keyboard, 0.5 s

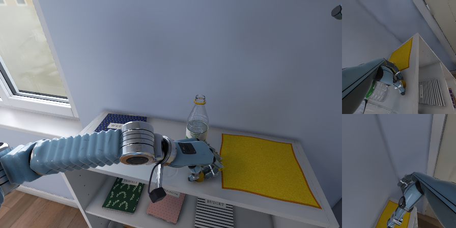R 274 36 249, -24 63 74, 95 32 4, 108, tips 16 23 126, 25 155 127, 7 155 127, -11 156 122, -28 156 103. L 81 426 327, -5 99 15, -94 0 -35, 30, tips 17 -66 126, 25 -113 127, 6 -112 127, -11 -113 122, -28 -116 106. Camera 444, 0 56 83, 100 0 0

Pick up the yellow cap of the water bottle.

L> a1 x16 thumb 1 -13 -1 index -1 6 -1 middle 0 4 -1 ring 0 6 0 little 0 5 0
